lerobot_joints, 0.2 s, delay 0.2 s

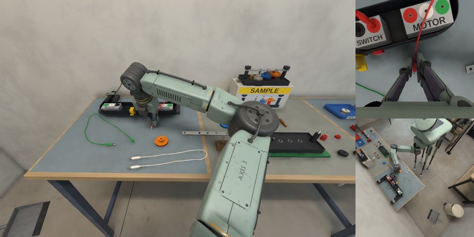R joints 38 102 -78 105 86 -96 -98, 759 111 33, 32 -9 -94, -27 -96 0, 8. Torso joints 550. Base. Head 0 38. Camera 242 0 442, 79 0 -61, 0 -100 0
{"j1.pos": 37.7, "j2.pos": 102.4, "j3.pos": -77.7, "j4.pos": 104.5, "j5.pos": 85.9, "j6.pos": -96.4, "j7.pos": -97.5, "grip.pos": 7, "t1.pos": 549.8, "forward.pos": 0.0, "left.pos": 0.0, "turn_left.pos": 0.0, "pan.pos": 0.0, "tilt.pos": 37.9}

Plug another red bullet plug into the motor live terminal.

{"j1.pos": 38.1, "j2.pos": 103.1, "j3.pos": -76.5, "j4.pos": 105.3, "j5.pos": 86.0, "j6.pos": -96.8, "j7.pos": -97.5, "grip.pos": 0, "t1.pos": 549.8, "forward.pos": 0.0, "left.pos": 0.0, "turn_left.pos": 0.0, "pan.pos": -0.1, "tilt.pos": 37.9}
